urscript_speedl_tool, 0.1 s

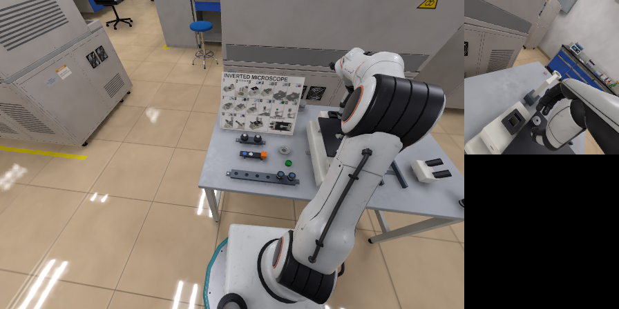R 546 534 626, 4 100 -1, 98 -4 17, 41, tips 21 35 176, 33 98 178, 9 98 177, -14 57 93, -31 55 85. Base. Camera 1435, 0 80 60, 100 0 0

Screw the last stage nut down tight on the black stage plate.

speedl(in_tool([0.003, 0.001, -0.005, -0.02, 0.07, -1.21]), a=5)
rq_move(178)
set_thumb([0.000, 0.000, 0.000])
set_index([0.000, 0.000, 0.000])
set_middle([0.000, 0.000, 0.000])
set_ring([0.000, 0.000, 0.000])
set_little([0.000, 0.000, 0.000])
set_base([0.000, 0.000, 0.00])
